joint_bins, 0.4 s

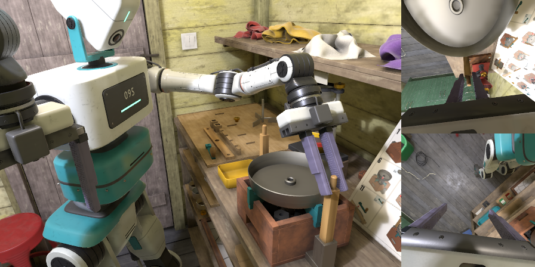R joints 43 112 -9 125 -55 107 -129, 240 -400 1137, 0 0 -100, 34 94 0, 128. L joints 84 2 -61 58 72 -74 -6, 637 -105 1063, 33 -49 -81, 84 55 0, 25. Torso joints 376. Base. Camera 557 -632 1403, -30 87 -40, 95 30 -7

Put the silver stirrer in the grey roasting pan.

128 128 128 128 128 128 128 255 146 125 136 122 132 113 133 62 128 128 128 128
